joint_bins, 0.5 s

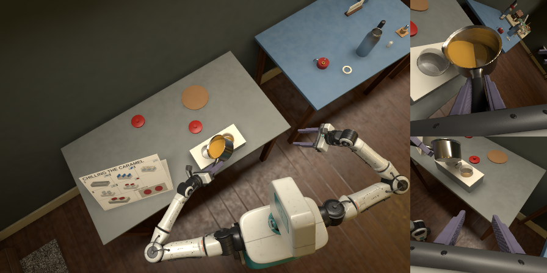R joints 66 84 -42 122 -71 71 -11, 433 -251 264, 42 52 -75, 78 -63 0, 64. L joints 26 85 -31 130 -70 35 23, 428 172 179, 43 -74 -52, -28 -66 70, 27. Torso joints 384. Base. Camera 84 215 1630, 33 -1 -94, -25 -97 -8

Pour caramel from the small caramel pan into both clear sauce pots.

128 128 128 128 128 128 128 127 122 130 129 121 155 126 107 1 128 128 128 128
